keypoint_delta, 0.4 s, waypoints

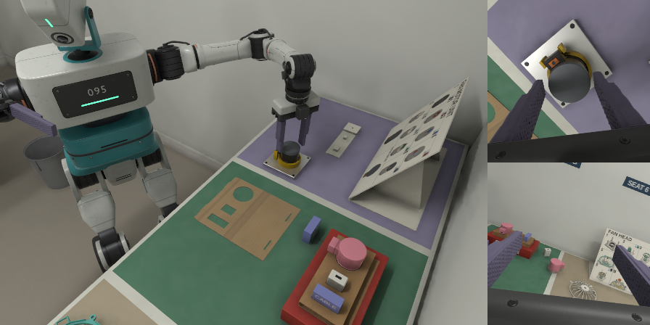R -400 364 444, 87 7 -48, -46 -19 -87, 128. L 150 647 791, 0 100 0, 91 0 42, 68. Base. Camera 1531, 0 68 74, 100 -1 0

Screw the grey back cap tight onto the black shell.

R499500500 L500482500504500501496500498
